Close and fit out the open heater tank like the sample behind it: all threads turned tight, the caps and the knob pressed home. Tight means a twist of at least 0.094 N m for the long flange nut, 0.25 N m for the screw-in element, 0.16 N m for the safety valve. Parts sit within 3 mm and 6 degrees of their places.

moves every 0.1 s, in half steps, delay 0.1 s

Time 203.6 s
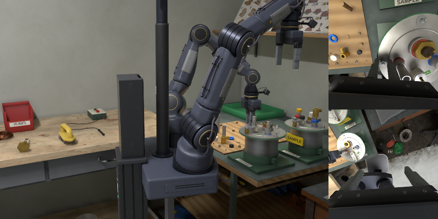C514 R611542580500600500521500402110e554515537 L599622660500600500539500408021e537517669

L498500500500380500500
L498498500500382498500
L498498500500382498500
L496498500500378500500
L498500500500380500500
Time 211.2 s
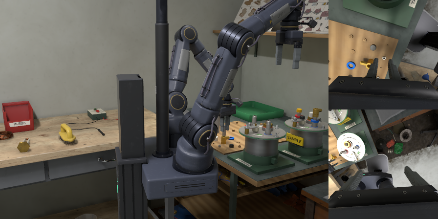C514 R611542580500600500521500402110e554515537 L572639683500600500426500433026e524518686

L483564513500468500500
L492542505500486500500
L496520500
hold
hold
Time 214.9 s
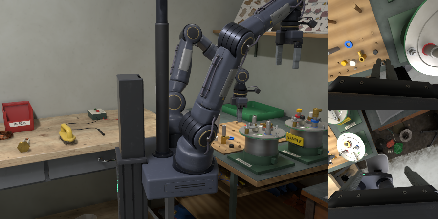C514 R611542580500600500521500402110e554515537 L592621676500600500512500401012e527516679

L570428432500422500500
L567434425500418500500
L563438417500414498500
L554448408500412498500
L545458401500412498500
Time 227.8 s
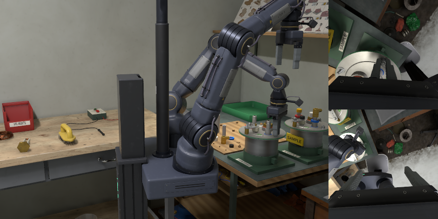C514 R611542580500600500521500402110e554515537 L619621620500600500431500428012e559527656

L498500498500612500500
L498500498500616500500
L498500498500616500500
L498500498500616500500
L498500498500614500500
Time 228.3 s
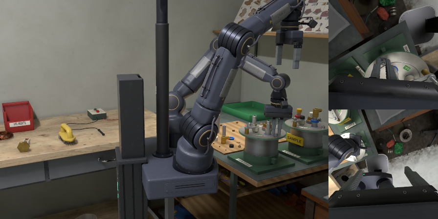C514 R611542580500600500521500402110e554515537 L619622620500600500403500522012e562531663

L496500500500616500500
L496500500500614500500
L496500500500612500500
L496500500500588500500
L496500500500544500500
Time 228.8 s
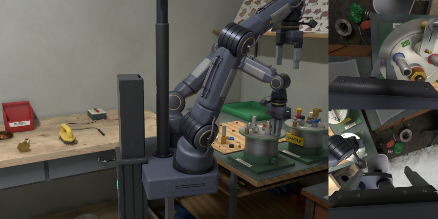C514 R611542580500600500521500402110e554514536 L619622620500600500469500595012e565536670

hold
hold
L496500500500500500510
L496500500500500500509
hold
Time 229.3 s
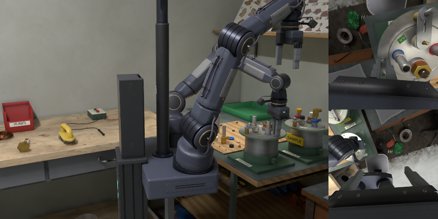C514 R611542580500600500521500402110e554514536 L619622620500600500481500598012e566537671

hold
hold
L498498500500498500500
L500498500500490500500
L498498502500450500500
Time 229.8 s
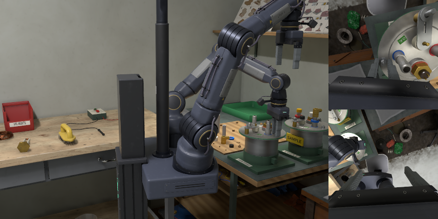C514 R611542580500600500521500402110e554514537 L619622620500600500480500598021e566537671

L498500502500408500500
L498498500500386500500
L498498498500380500500
L498498500500378500500
L498498500500380500500
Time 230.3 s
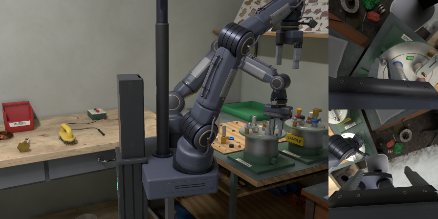C514 R611542580500600500521500402110e554514537 L619622620500600500412500547021e563533666

L498498500500380500500
L498498500500382500500
L498500502500380500500
L498500502500378500500
L498498500500382500500
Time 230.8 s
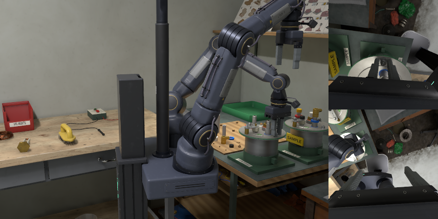C514 R611542580500600500521500402110e554514537 L619622620500600500418499443021e560529658

L498498500500382500500
L498498500500380500500
L498498502500382500500
L498498502500382500500
L496500502500382500500
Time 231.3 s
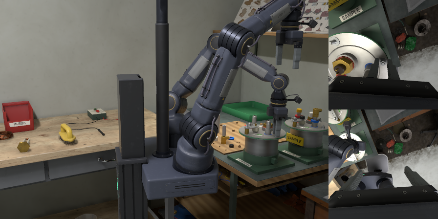C514 R611542580500600500521500402110e554515537 L619622620500600499512499401021e557525650

L496500500500380500500
L498498500500382500500
L498498500500378500500
L498500500500380500500
L498500500500380500500
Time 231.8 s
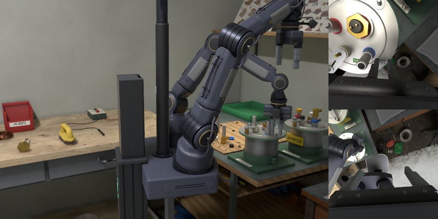C514 R611542580500600500521500402110e554515537 L619622620500600500594500466021e554524640

L498498502500382500500
L498498502500380500500
L498498502500390500500
L498498500500428500500
hold
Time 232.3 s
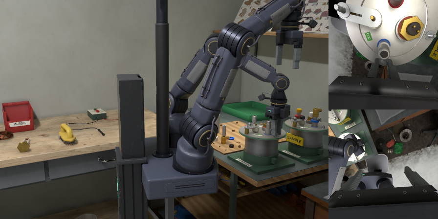C514 R611542580500600500521500402110e554515537 L619622620500600500578500563021e551525629

hold
hold
L498500502500500500479
hold
hold
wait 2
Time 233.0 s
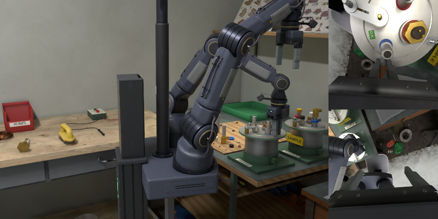C514 R611542580500600500521500402110e554515537 L619622620500600500575500567013e551525628

hold
L496498500500526500500
L496498500500572500500
L496498500500608500500
L498498500500620500500
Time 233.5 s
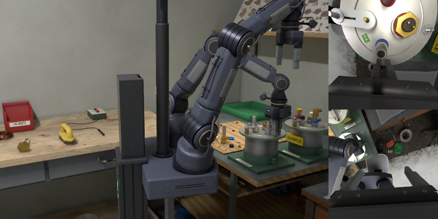C514 R612542580500600500521500402110e554515537 L619622620500600500592500539012e552525630

L498498500500622500500
L498498500500620500500
L498498500500620500500
L498498500498620500500
L498498500498620500500
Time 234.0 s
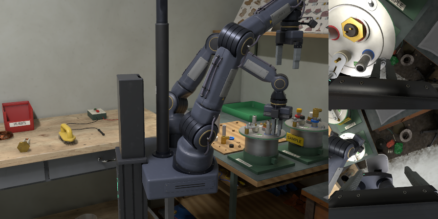C514 R611542580500600500521500402110e554514537 L619622620500600501577500436012e554524641

L498498500500622500500
L498498500500618500500
L498498500500620500500
L498498500500620500500
L498498500500622500500
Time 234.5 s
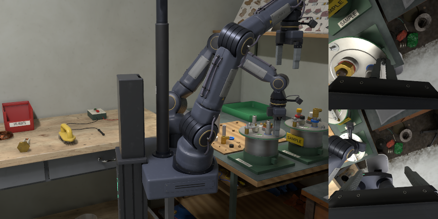C514 R611542580500600500521500402110e554515537 L619622620500600500478500402012e557526651

L498498500500620500500
L498498500500620500500
L498498498500620500500
L498498498500620500500
L498498498500620500500
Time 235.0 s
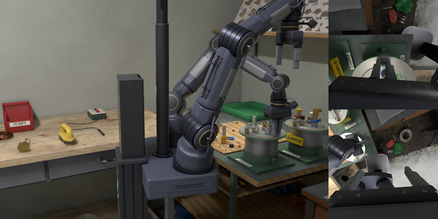C514 R611542580500600500521500402110e554514537 L619622620500600500403500474012e561529660

L498498498500622500500
L496498498500620500500
L496498498500620502500
L496498500500622502500
L496498500500618500500
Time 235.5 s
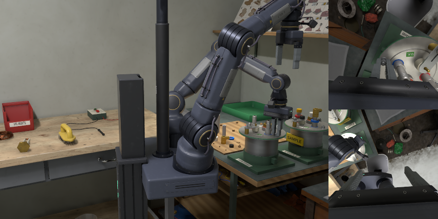C514 R611542580500600500521500402110e554514537 L619622620500600501433499574012e564534667

L496498500500596500500
L496498500498550500500
hold
hold
hold
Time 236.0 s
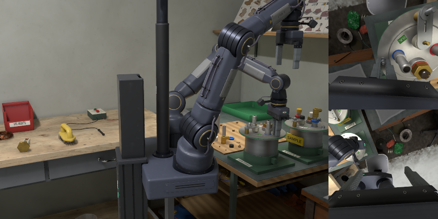C514 R611542580500600500521500402110e554514536 L619622620500600500481500598012e566537671

L496498500500500502510
L496498500500500502509
L496498500500498500500
hold
L498500502500474500500
L500500502500428500500
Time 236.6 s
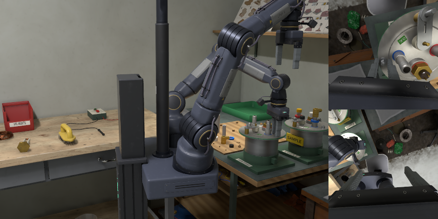C514 R611542580500600500521500402110e554514536 L619622620500600500479500598021e566537671

L498498500500392500500
L498498498500382500500
L498498500500380500500
L498498502500378500500
L498498502500380500500
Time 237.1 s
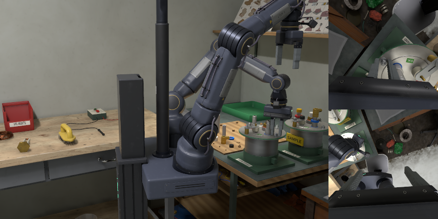C514 R611542580500600500521500402110e554514537 L619622620500600500407500537021e563532665

L498500500500380500500
L498498500500378500500
L498498500500380500500
L498498500500380500500
L498498500500380500500
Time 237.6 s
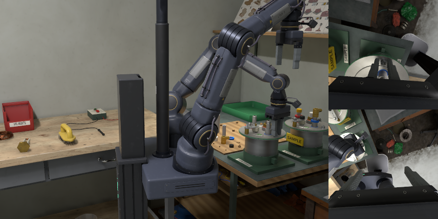C514 R611542580500600500521500402110e554514537 L619622620500600500424500435021e560528658

L498498500500380500500
L498498500500380500500
L498500502500378500500
L498500502500382500500
L498500502500380500500
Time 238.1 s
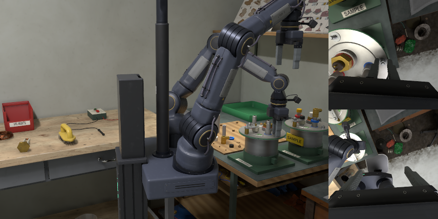C514 R611542580500600500521500402110e554515537 L619622620500600500523500403021e557525649

L498498500500380500500
L498498500500378500500
L498498500500378500500
L498498502500378500500
L496498502500382500500
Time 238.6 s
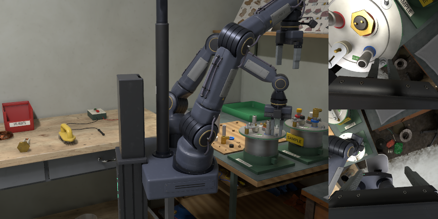C514 R611542580500600500521500402110e554515537 L619622620500600500597500476021e554524639

L496500502500382500500
L498500500500380500500
L498498500502404500500
L498498500502454498500
L498498502500488498500
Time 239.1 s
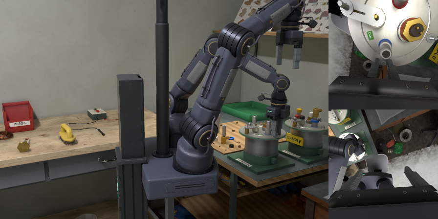C514 R611542580500600500521500402110e554515537 L619622620500600500576500565021e551525628

hold
hold
L498500500500500500479
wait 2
L498498502
hold
